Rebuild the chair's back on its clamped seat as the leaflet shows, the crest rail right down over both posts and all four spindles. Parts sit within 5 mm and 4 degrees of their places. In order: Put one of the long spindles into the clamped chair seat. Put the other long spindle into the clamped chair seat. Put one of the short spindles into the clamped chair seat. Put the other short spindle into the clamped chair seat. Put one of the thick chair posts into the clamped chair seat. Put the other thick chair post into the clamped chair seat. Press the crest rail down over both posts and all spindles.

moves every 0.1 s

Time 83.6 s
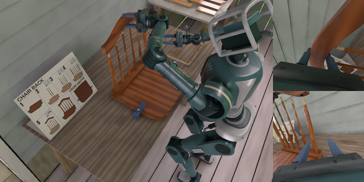C551 R546754573402511514515500599060e671727572 L482691534405513529511599493048e520677445

hold
hold
L500500500
L499503500
L499505500
L499505500500499501500
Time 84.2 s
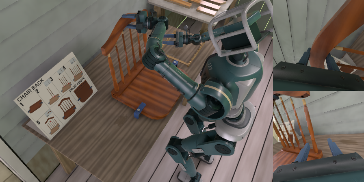C551 R546754573402511514515500599060e671727572 L482693534405513529511599493048e520677445

L500505500
L501505500
L500505499
L500505499
L501505499
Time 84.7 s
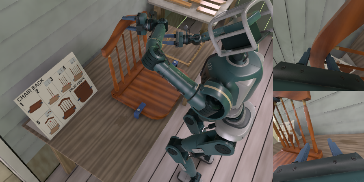C551 R546754573402511514515500599060e671727572 L482696534405512529511599493048e519679446

L501505499
L501505499
L501505499
L501505500
L501505500
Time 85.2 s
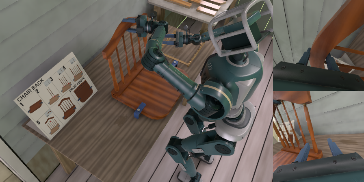C551 R546754573402511514515500599060e671727572 L483699534405512529511599493048e519680446

L501505499
L501505499
hold
hold
L500500500500500500500
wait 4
L500500500500500500514
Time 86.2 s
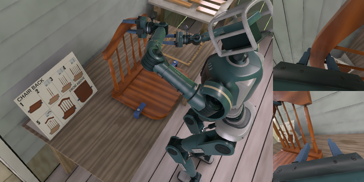C551 R546754573402511514515500599060e671727572 L483700533405512529510599494048e518681446

hold
hold
hold
L503500499500500500508
L509501497499500500500
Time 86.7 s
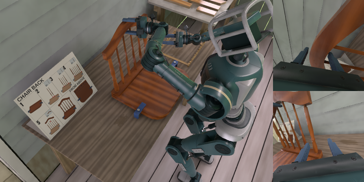C551 R546754573402511514515500599060e671727572 L483700533405512529510599494070e518681446

L520500494e507486500
L533497490e511479501
L543494488e516473501
L545494486e521471503
L539495488e522473503
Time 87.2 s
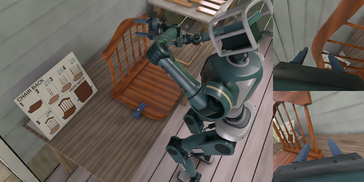C551 R546754573402511514515500599060e671727572 L501698528405512529510599493070e525670446

L528496491
L516498495
hold
L502500500
hold
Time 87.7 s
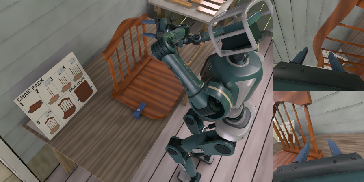C551 R546754573402511514515500599060e671727572 L509697526405512529510599493070e529666447

hold
hold
hold
hold
hold
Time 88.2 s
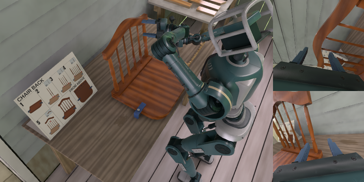C551 R546754573402511514515500599060e671727572 L509697526405512529510599493070e529666447

hold
hold
hold
hold
hold
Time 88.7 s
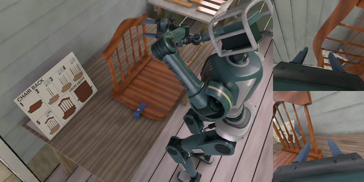C551 R546754573402511514515500599060e671727572 L509697526405512529510599493070e529666447

done
